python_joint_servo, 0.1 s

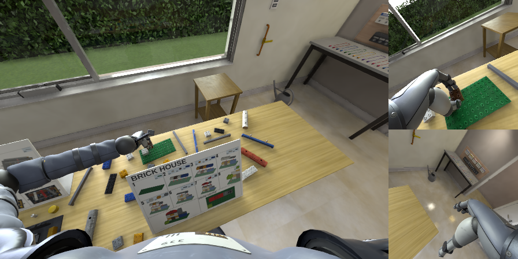R joints -7 125 -9 68 111 -55 29, 477 -698 486, 0 0 -100, 69 -72 0, 96, tips 15 -12 123, 21 106 124, 4 106 125, -13 107 122, -28 104 102. L joints 45 57 -79 108 18 -57 101, 522 247 69, 10 -23 -97, -91 -41 0, 25, tips 16 -26 124, 24 -66 126, 7 -66 125, -10 -43 56, -22 -42 51. Torso joints 772. Base. Head 0 52. Camera 126 0 697, 62 0 -78, 0 -100 0
right.servo_j([-0.130, 2.182, -0.152, 1.186, 1.944, -0.965, 0.502])
right.gripper.move(0.096)
right.move_thumb(0.015, -0.012, 0.123)
right.move_index(0.021, 0.106, 0.124)
right.move_middle(0.004, 0.106, 0.125)
right.move_ring(-0.013, 0.107, 0.122)
right.move_little(-0.028, 0.104, 0.102)
left.servo_j([0.791, 0.987, -1.374, 1.883, 0.314, -1.002, 1.757])
left.gripper.move(0.025)
left.move_thumb(0.016, -0.026, 0.124)
left.move_index(0.024, -0.066, 0.126)
left.move_middle(0.007, -0.066, 0.125)
left.move_ring(-0.010, -0.043, 0.056)
left.move_little(-0.022, -0.042, 0.051)
torso.move(0.772)
base.move(0.000, 0.000, 0.000)
head.move(0.001, 0.900)

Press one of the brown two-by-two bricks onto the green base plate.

left.servo_j([0.776, 0.965, -1.364, 1.873, 0.293, -1.044, 1.803])
left.gripper.move(0.010)
left.move_thumb(0.019, -0.060, 0.110)
left.move_index(0.021, -0.047, 0.120)
left.move_middle(0.006, -0.049, 0.118)
base.move(0.000, 0.000, -0.001)
